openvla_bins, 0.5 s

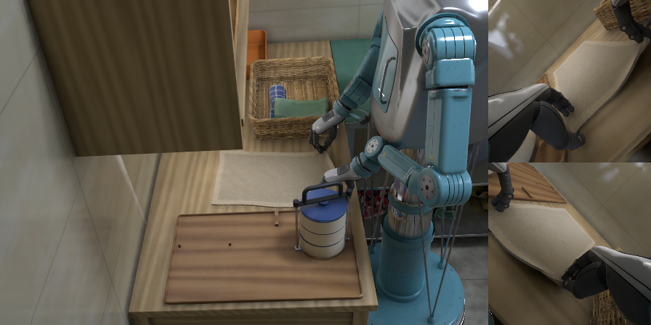R 256 -45 1922, 7 78 63, -99 11 -2, 0, tips 15 47 122, 21 57 126, 3 56 124. L 264 103 1756, -1 77 64, 100 7 -6, 46, tips 14 -16 124, 21 -77 126, 4 -77 126. Base. Camera 1221, -7 -77 -63

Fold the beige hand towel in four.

128 128 128 128 128 128 0 128 128 128 128 128 128 128 128 128 127 128 129 128 126 132 0 130 102 121 127 144 124 128 137 125 128 128 128
